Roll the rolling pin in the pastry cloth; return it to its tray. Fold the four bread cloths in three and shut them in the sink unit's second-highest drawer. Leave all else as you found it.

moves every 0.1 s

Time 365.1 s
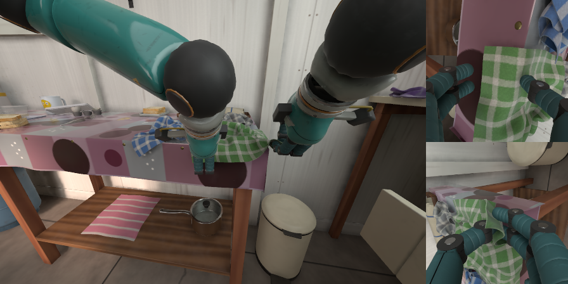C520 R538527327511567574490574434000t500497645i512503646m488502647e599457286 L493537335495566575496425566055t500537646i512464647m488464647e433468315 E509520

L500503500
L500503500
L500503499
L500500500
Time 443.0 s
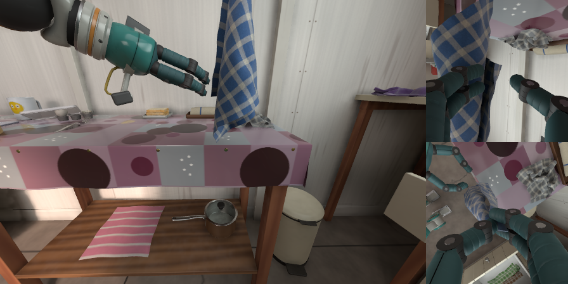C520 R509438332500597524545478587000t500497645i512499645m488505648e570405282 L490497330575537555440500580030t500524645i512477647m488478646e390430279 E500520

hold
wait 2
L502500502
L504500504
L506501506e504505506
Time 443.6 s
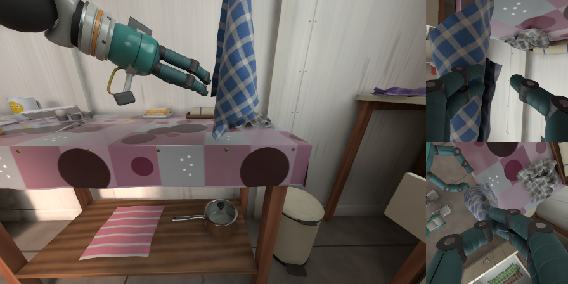C520 R509438332500597524545478586000t500497645i512499645m488505648e570405282 L491497331575537555441500580030t500524645i512477647m488478646e391430280 E500520

L508501508e503506507
L509501509
L510500509
L510500509
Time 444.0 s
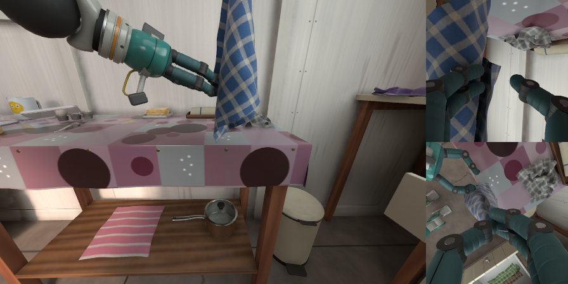C520 R509438332500597524545478586000t500497645i512499645m488505648e570405282 L494498334575538555441500580030t500524645i512477647m488478646e394432283 E500520

L510501508
L511501507
L511500507
L508500505
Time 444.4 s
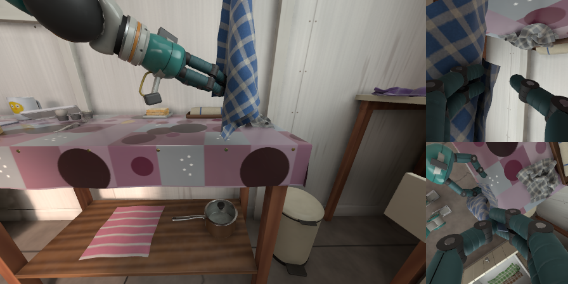C520 R509438332500597524545478586000t500497645i512499645m488505648e570405282 L499498338575537555441500580030t500524645i512477647m488478646e398432287 E500520

L505500503
L502500502
L501500501
hold
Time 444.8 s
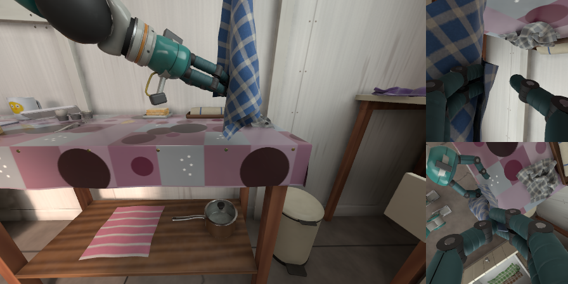C520 R509438332500597524545478587000t500497645i512499645m488505648e570405282 L501498339575537555441500580030t500524645i512477647m488478646e400432288 E500520

hold
Lt500498500i500503500m500502500
Lt500495500i500505500m500504500
Li500506500
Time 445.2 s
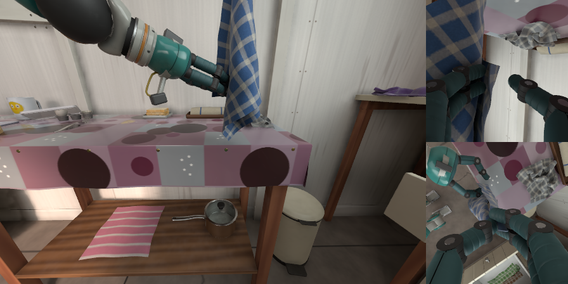C520 R509438332500597524545478587000t500497645i512499645m488505648e570405282 L501498339575537555441500580024t500521645i512480647m488480646e400432288 E500520

Lt500495500i500506500m500504500
Lt500495500i500506500m500504500
Lt500495500i500506500m500504500
Lt500495500i500506500m500504500
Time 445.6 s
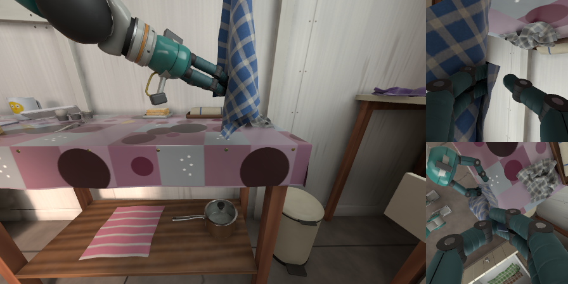C520 R509438332500597524545478587000t500497645i512499645m488505648e570405282 L501498339575537555441500580013t500515645i512487647m488484646e400432288 E500520

Lt500495500i500506500m500504500
Lt500495500i500506499m500504500
Lt500495500i500506499m500504500
Lt500495500i500505500m500504500
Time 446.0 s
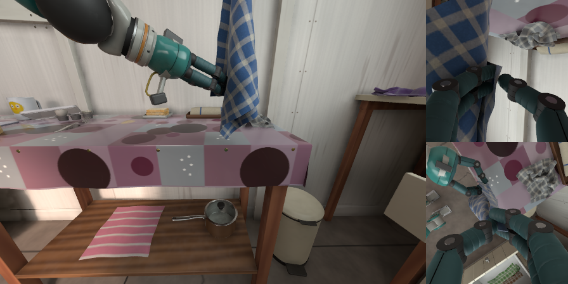C520 R509438332500597524545478586000t500497645i512499645m488505648e570405282 L501498339575537555441500580001t500509645i512493646m488489646e400432288 E500520

Lt500495500i500505500m500504500
Lt500495500i500505500m500504500
Lt500495500i500505500m500505500
Lt500494499m500505500
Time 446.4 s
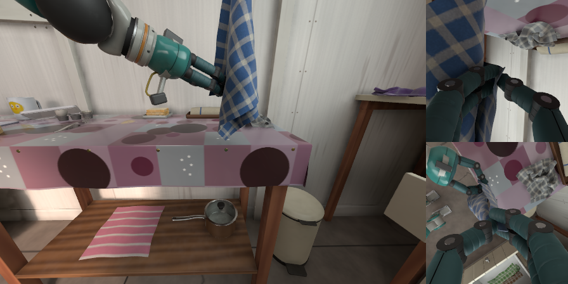C520 R509438332500597524545478587000t500497645i512499645m488505648e570405282 L501498339575537555441500580000t500507647i512495648m488493647e400432288 E500520

Lt500498499m500505500
Li500504498m500506499
Lt500493497i500507497m500504498
Lt500480490i500517492m500513493
Lt500469480i500526485m500522487
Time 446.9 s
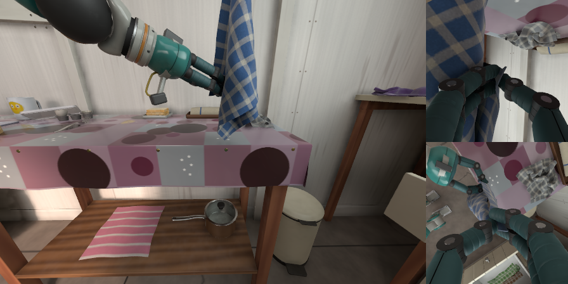C520 R509438332500597524545478587000t500497645i512499645m488505648e570405282 L501498339575537555441500580000t500506646i512496648m488495647e400432288 E500520

Lt500465475i500530481m500526484
hold
Lt500469478i500527483
hold
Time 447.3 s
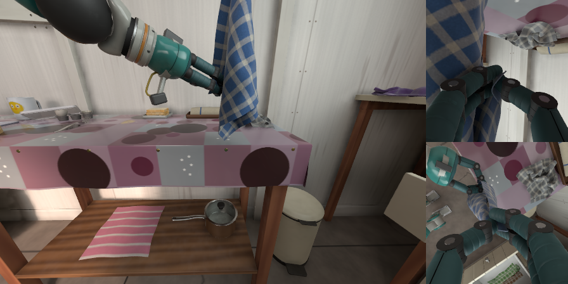C520 R509438332500597524545478587000t500497645i512499645m488505648e570405282 L501498339575537555441500580000t500502644i512498647m488496646e400432288 E500520

hold
hold
hold
hold
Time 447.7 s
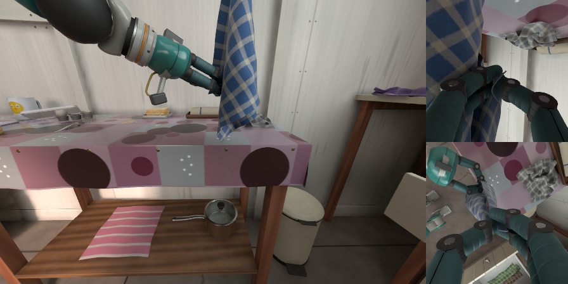C520 R509438332500597524545478587000t500497645i512499645m488505648e570405282 L501498339575537555441500580000t500502644i512498647m488496646e400432288 E500520

hold
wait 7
R501500500500499500500 L496498499500502502500
R502500500500498500500 L491496499499503505500
R503500500500497499500 L486492499497505507500
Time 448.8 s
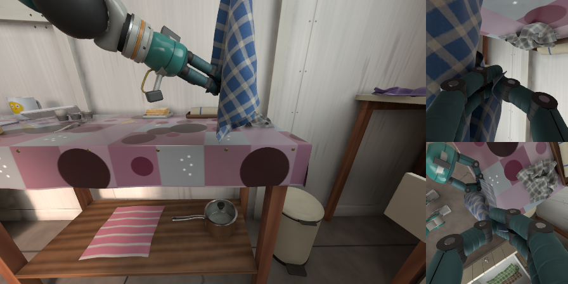C520 R509438332499597524544478587000t500497645i512499645m488505648e571405282 L499497338574540553442499582000t500502644i512498647m488496646e399430286 E500520

R504501500500497499500 L483490498495506509500
R505502500500496499500 L480489498495507510500
R505501500500496499500 L480488498495507511500
R505501500500496499500 L479489498495507511500
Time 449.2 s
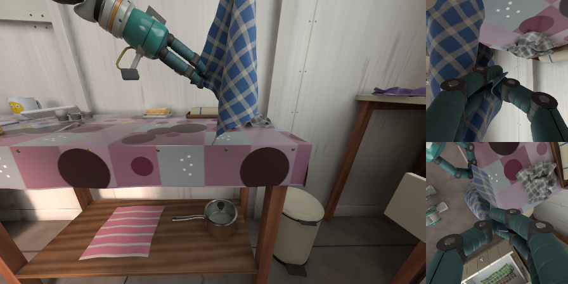C520 R511439332500597524539478589000t500497645i512499645m488505648e572406282 L491493337573554542451497587000t500502644i512499647m488496646e396420278 E500520

R505501500500496499500 L480488498495507511500
R505502500500496499500 L480488498495507511500e500485486
R505502500499496500500 L482488498495507511500e499489489
R506502500499495500500 L484487498496506511500m500525485e501490490
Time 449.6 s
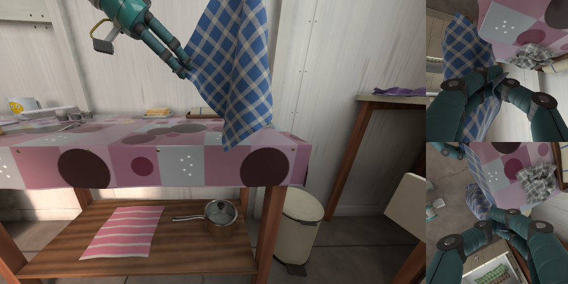C520 R513440332499597524533478592000t500497645i512499645m488505648e575407282 L482488336567568530462497592000t500502644i512499646m488496646e396414271 E500520

R507503500500494500500 L487484498497506512500e503489491
R508503500500494501500 L489483497498505513500e504490493
R508503500500494501500 L490482497499505513500e504491495
R509504500500494501500 L491482498499505513500e503495497
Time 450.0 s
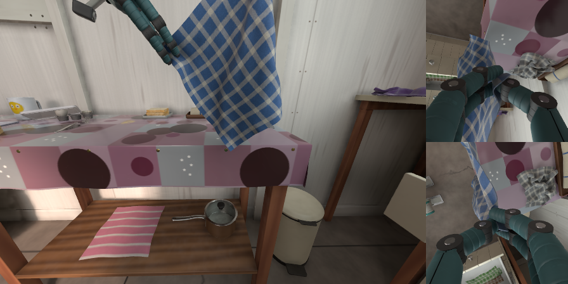C520 R516441332496597524525478594000t500498645i512499645m488505648e579408282 L476481334555580523470493595000t500502644i512499646m488496646e397410268 E500520

R508504500500493501500 L491482498499505512500e503497499
R508504500499493501500 L490482498499505512500e504497500
R508504500499494501500 L491481498500505513500e506496501
R508505500499494501500 L492481497500505513500e508495502
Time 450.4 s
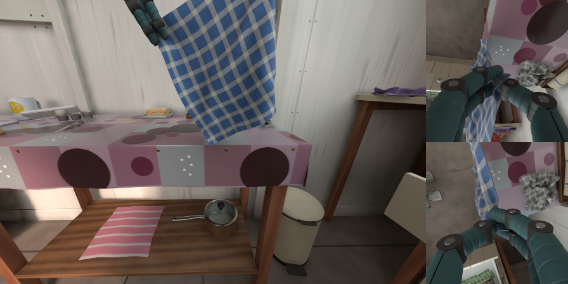C520 R520443332492597523516479596000t500498645i512499645m488505648e585411282 L471473333541589519479489597000t500502644i512499646m488495646e398408268 E500520

R507505500499494501500 L494480497500505513500e510494503
R506506500499494502500 L496479498500504513500e512494504
R505507500499495502500 L498478498500504513500e514494505
R505508500499495502500 L499477497500504513500e516493505
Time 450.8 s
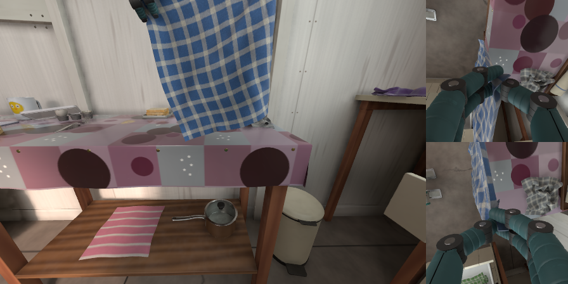C520 R522445332489597521509480598000t500498645i512499645m488505648e589413282 L469465332526595517486486598000t500501644i512499646m488495647e403406269 E500520

R504507500499495502500 L498477497500503513500e516493504
R505507501499495502500 L498477498501503513500e516494505
R505507501498495502500 L499478498501504513500e516495506
R503505500499496501500 L499484498500503510500e513497505
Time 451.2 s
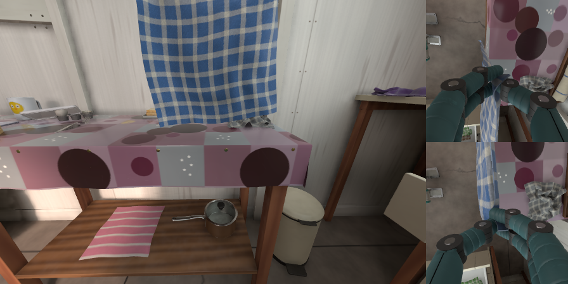C520 R524449332484597518501482598000t500498644i512499645m488505648e593416282 L468454331506598517496483598000t500501644i512499646m488495647e410403271 E500520

R502504500499498501500 L499490499500501507500e508499503
L499494499
hold
R501500500 L499500500
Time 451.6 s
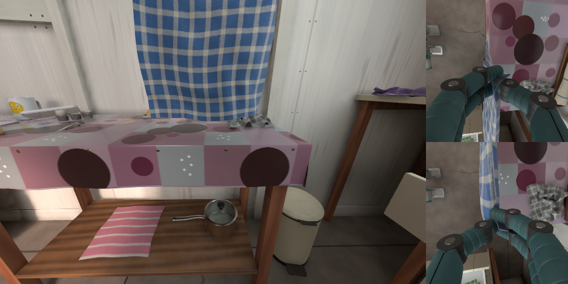C520 R525449332482597516499483599000t500498644i512499645m488505648e593417282 L467450330500599517498483599000t500501644i512499646m488495647e412403272 E500520

L499500500500501500500
hold
L499500500500500500500
hold
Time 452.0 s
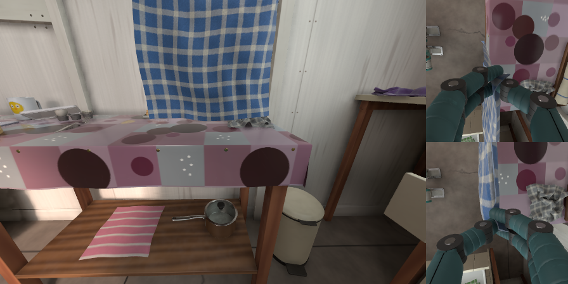C520 R525449332482597516499483599000t500498644i512499645m488505648e593417282 L467450330500599517499483599000t500501644i512499646m488495647e412403272 E500520

hold
hold
hold
hold
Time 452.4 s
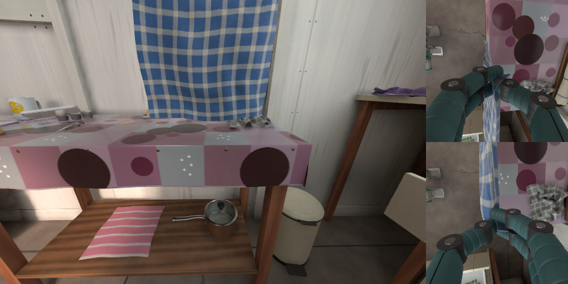C520 R525449332482597516499483599000t500498644i512499645m488505648e593417282 L467450330500599517499483599000t500501644i512499646m488495647e412403272 E500520

hold
hold
hold
hold
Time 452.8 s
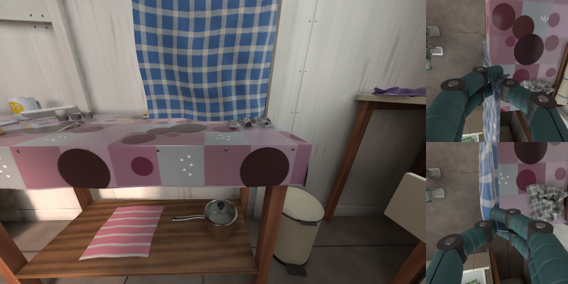C520 R525449332482597516499483599000t500498644i512499645m488505648e593417282 L467450330500599517499483599000t500501644i512499646m488495647e412403272 E500520

hold
hold
hold
hold
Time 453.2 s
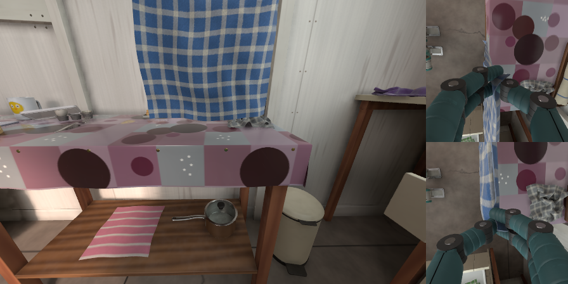C520 R525449332482597516499483599000t500498644i512499645m488505648e593417282 L467450330500599517499483599000t500501644i512499646m488495647e412403272 E500520

hold
hold
hold
hold
hold
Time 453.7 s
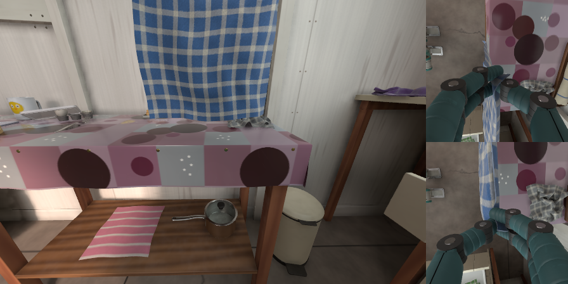C520 R525449332482597516499483599000t500498644i512499645m488505648e593417282 L467450330500599517499483599000t500501644i512499646m488495647e412403272 E500520

hold
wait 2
B501500496
B503501490
B506501483
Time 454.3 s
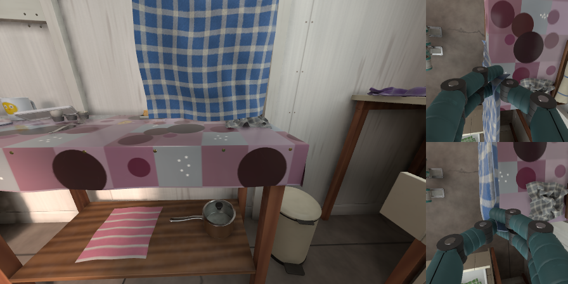C520 R525449332482597517499483599000t500498644i512499645m488505648e593417283 L467450330500599517499483599000t500500644i512499646m488495647e412403271 E500520

B509501477
B511502470
L500501501 B514502463
B516502456
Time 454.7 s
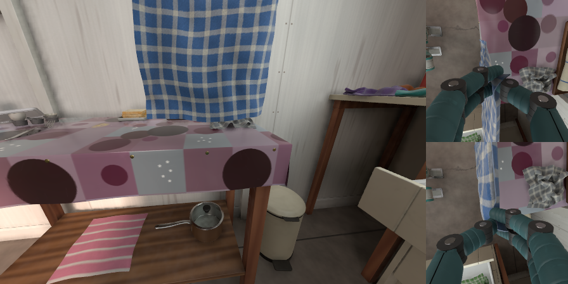C520 R525449332482597517499483599000t500498644i512499645m488505648e592417283 L467450330500599517499483599000t500500644i512499646m488495647e411403270 E500520

B518502451
B519503446
B521503441
B523503435
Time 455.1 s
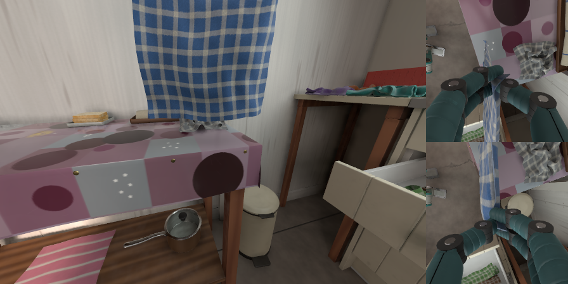C520 R525449332482597517499483599000t500498644i512500645m488505648e592417283 L467450331499599517498483599000t500500643i512499646m488495647e411403269 E500520

B525503431
B526503428
B527503425
B528503422
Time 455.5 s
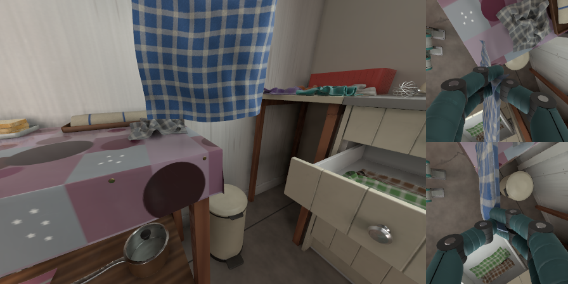C520 R525449332482597517499483599000t500498644i512500645m488505648e592417283 L467450331499599517498483599000t500500644i512500646m488495647e411403268 E500520

B529503419
B530503418
B530503417
B530503417
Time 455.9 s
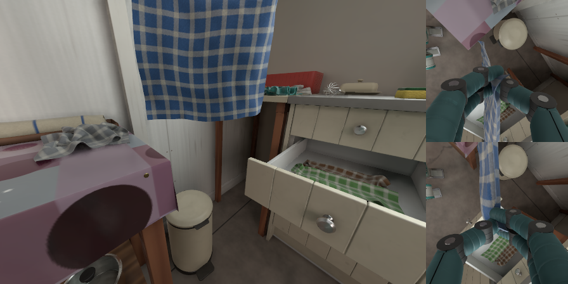C520 R525450332482597516499483599000t500498644i512500645m488505648e591417283 L467451331499599517498483599000t500500644i512500646m488494647e411403268 E500520

B530503417
B530503417
Rt500529479 B530503419
B529503421
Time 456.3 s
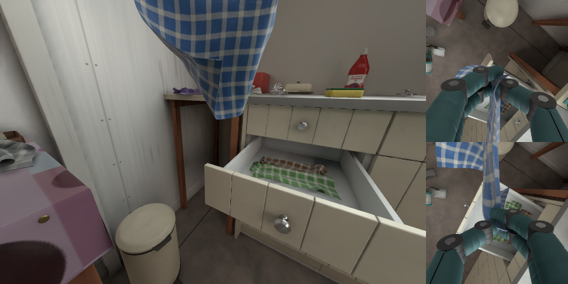C520 R525449332482597516499483599000t500498644i512500645m488505648e592417283 L467450331499599517498483599000t500500644i512500646m488495647e411403268 E500520

B527503423
B526503426
B525503430
B524503435
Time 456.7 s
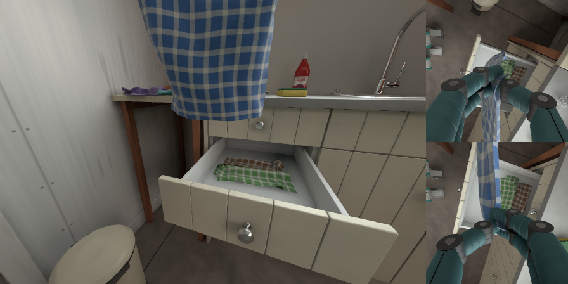C520 R525449332482597516499483599000t500498644i512500645m488505648e592417283 L467450331499599517498483599000t500500643i512500646m488494647e411403269 E500520

B522503439
B520503444
B518502449
B516502455
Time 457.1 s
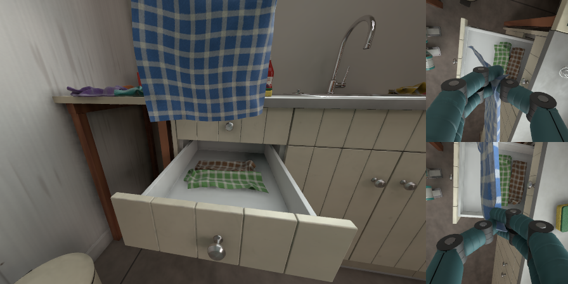C520 R525449332482597516499483599000t500498644i512500645m488505648e592417283 L467450331499599517498483599000t500500643i512500647m488494647e411403270 E500520

B514502461
B512502467
B510502474
B507501480
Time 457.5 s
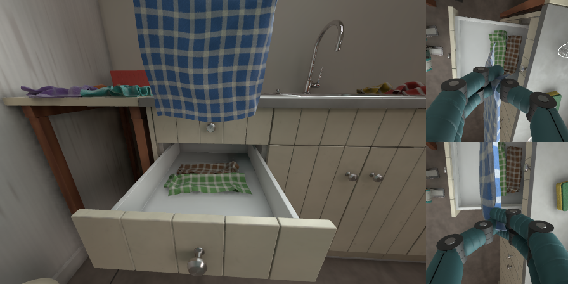C520 R525450332482597516499483599000t500498644i512500645m488505648e593417282 L467451331499599517498483599000t500500643i512500647m488494647e412403271 E500520

B504501487
hold
hold
hold
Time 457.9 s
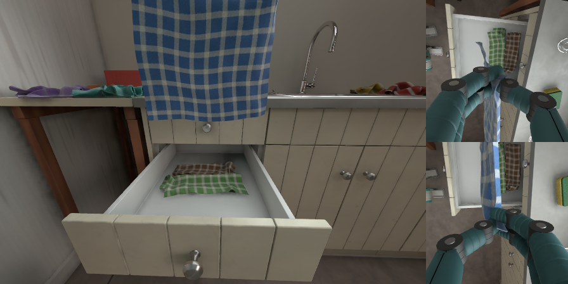C520 R525449332482597516499483599000t500498644i512500645m488505648e594417282 L467450331499599517498483599000t500500643i512500647m488494647e412403272 E500520

hold
hold
R500500500 L500500500 E502505
E507527
